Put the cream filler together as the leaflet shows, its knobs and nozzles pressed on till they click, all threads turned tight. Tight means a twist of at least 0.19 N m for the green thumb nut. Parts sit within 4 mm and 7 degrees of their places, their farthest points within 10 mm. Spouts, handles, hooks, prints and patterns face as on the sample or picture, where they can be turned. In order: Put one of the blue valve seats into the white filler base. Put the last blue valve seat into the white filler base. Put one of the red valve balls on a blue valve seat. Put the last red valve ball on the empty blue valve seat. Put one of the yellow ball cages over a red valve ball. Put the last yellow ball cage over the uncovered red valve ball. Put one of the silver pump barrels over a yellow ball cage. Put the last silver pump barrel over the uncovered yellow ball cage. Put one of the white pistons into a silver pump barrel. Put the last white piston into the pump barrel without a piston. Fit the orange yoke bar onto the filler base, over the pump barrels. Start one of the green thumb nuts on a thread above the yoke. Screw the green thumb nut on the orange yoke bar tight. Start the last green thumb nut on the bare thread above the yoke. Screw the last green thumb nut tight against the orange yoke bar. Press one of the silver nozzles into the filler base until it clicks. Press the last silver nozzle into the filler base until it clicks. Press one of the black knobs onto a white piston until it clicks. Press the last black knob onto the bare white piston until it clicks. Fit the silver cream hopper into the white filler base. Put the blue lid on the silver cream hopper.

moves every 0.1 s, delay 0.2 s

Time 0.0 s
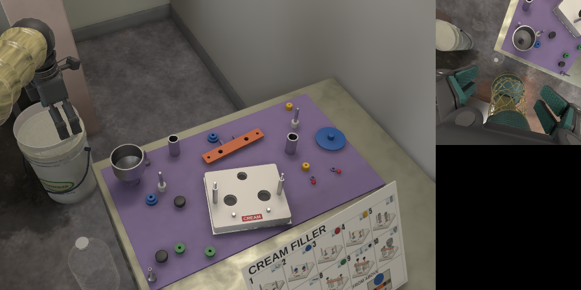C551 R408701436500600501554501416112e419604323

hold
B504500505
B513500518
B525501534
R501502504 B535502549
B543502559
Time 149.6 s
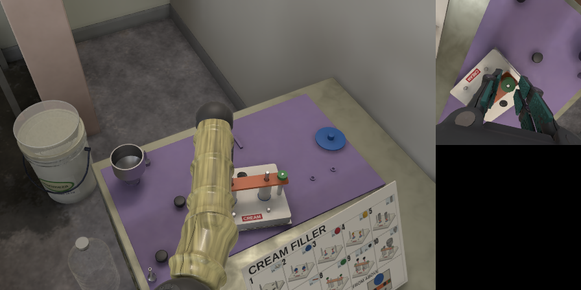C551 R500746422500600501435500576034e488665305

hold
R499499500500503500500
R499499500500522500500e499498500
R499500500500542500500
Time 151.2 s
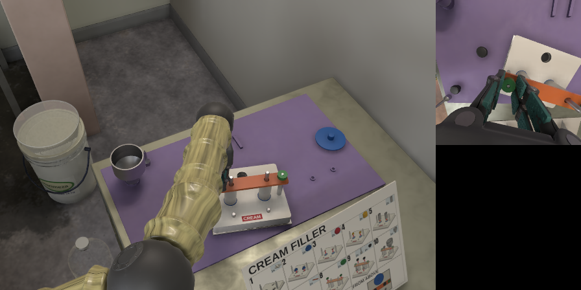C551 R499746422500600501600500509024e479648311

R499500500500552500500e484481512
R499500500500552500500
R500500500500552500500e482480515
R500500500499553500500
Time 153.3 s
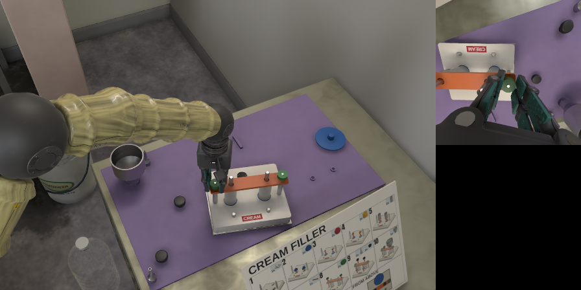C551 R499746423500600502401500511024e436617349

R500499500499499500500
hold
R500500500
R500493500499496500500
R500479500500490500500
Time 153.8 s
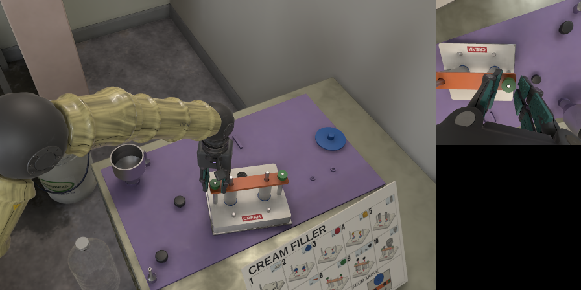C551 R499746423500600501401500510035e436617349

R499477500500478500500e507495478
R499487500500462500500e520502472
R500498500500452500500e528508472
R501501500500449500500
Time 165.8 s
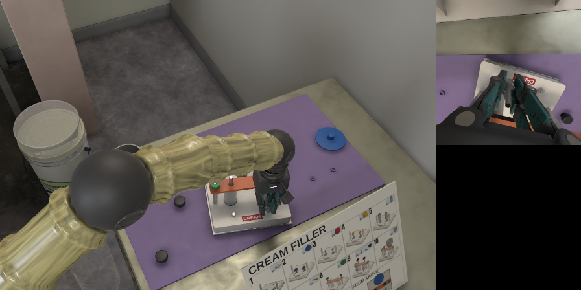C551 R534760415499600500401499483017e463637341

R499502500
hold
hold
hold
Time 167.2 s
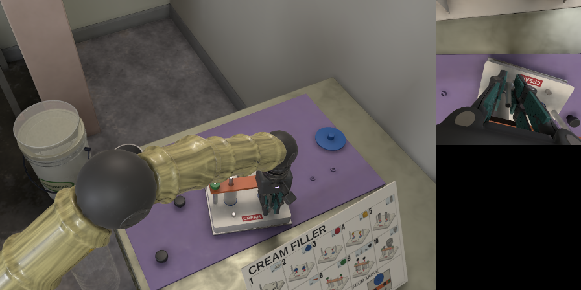C551 R535762415500600501401500483017e464640343

R500507500
R500508500
R499512500
R499516500
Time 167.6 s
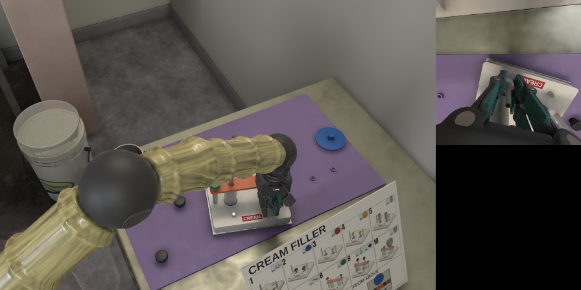C551 R535765416500600501401500483017e464641344

R499518500
R499522500
R500523500e508511501
hold
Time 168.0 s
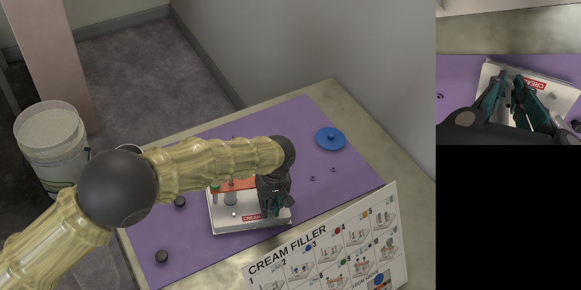C551 R535766415501600501401501483017e465641345

R500514500
R501502501500500499500
hold
hold
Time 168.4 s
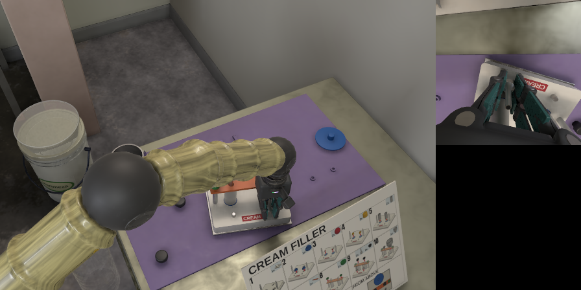C551 R536768415500600501401500484017e466643345

hold
hold
R501502501
R500501500
R500500500
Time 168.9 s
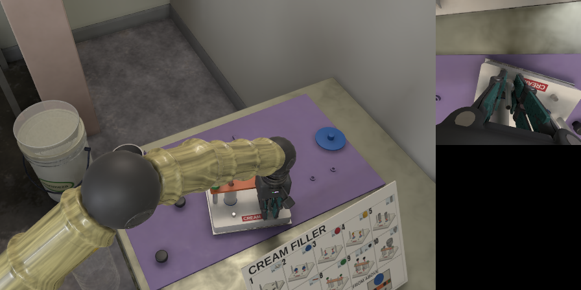C551 R536768415500600500401500484017e465642345

R500500500500500500512
hold
hold
hold
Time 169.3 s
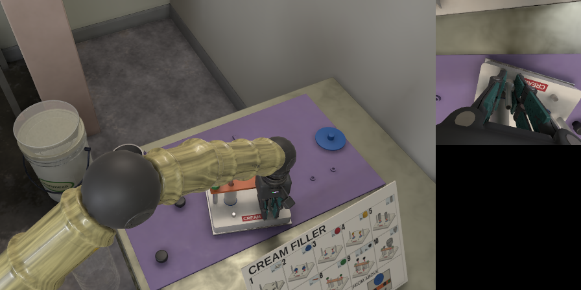C551 R536767415500600501401500484025e465642345

R499499500
R499492499
R499481499
R499465500e492484490
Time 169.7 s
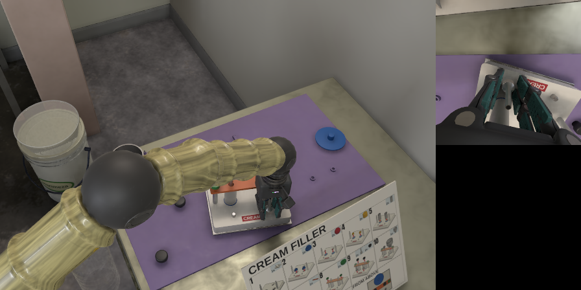C551 R535767415500600500401500484029e465642345

R498454501500499500500e489480488
R496449503500497500500e487479488
R491451505500494500500e486479489
R484458509500490500500e486481491
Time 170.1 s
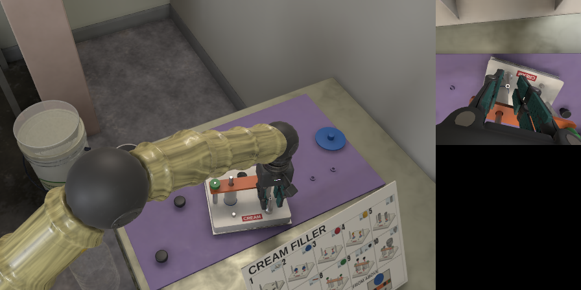C551 R535751415500600501402500482029e462635341

R477468512500486500500e487484494
R474483515499483500500e491490497
R473494516499482500508
R473499516500481501500
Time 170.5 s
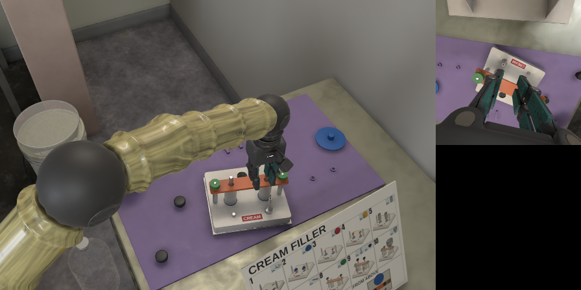C551 R527735420501600501406501466029e456627337

R472499516500481501500
R472499515500481500500
R472501516500481500500
R472502516500482500500e499500500
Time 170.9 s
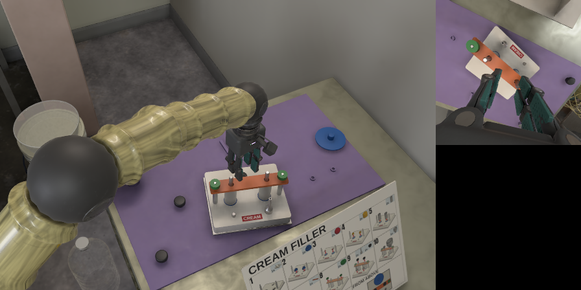C551 R515734427500600501420500441037e453625337

R472503516500482500500
R472505516500481501500
R472508516500481501500
R472511516500482500500
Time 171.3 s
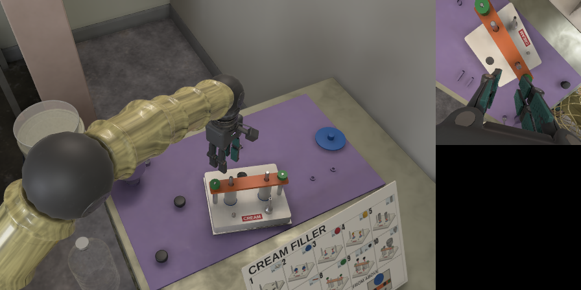C551 R503735433501600501439501420037e452624338

R472511516500482500500e502504507
R472511516500481500500
R473511516500481500500
R472511516500481501500
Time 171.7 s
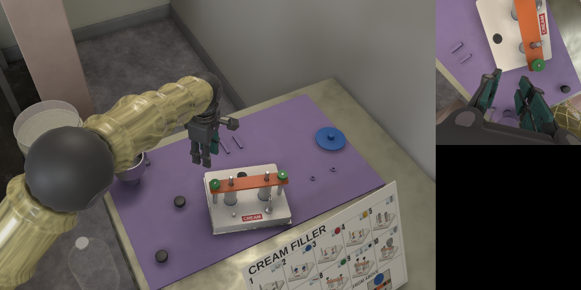C551 R491739441500600500464500407037e451625341

R472511516500482501500
R473511515500482500500e502507509
R472511515501481500500
R472511516501481500500
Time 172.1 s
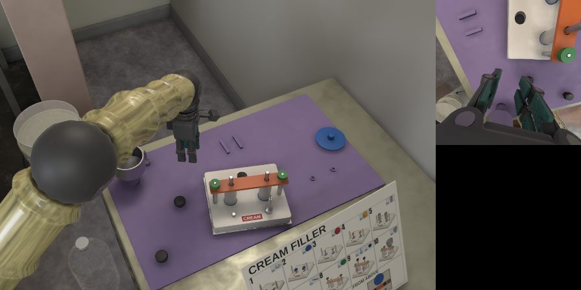C551 R479744448500600500492500400037e451627346

R472511516500481500500
R472510516500482500500
R472511516500482500500e501510513
R472511516500481500500
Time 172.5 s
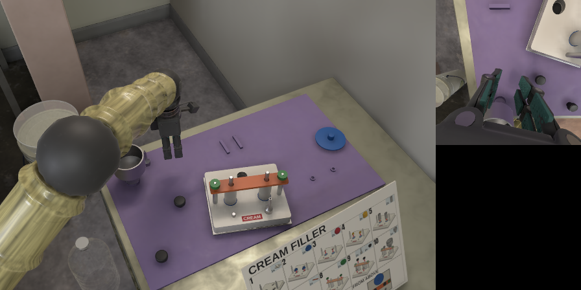C551 R467749454500600501520500402037e451630351

R472512516500481501500
R474512514500483501500
R478513512500486500500
R485511508500490500500
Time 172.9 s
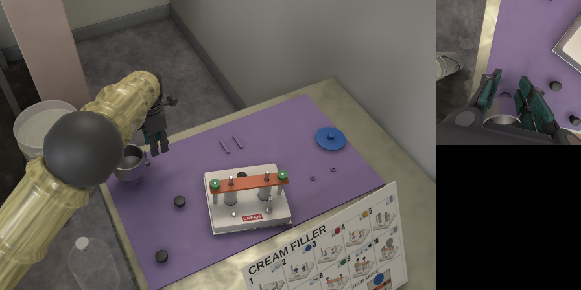C551 R455754461500600501547500412037e451634357

R492509505500494500500
R497505502
hold
hold
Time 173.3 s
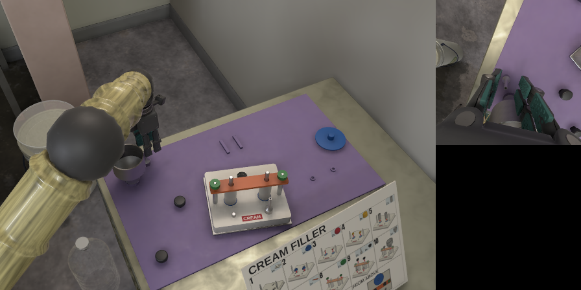C551 R450759465500600500558500419037e450637362

hold
hold
hold
R501500499
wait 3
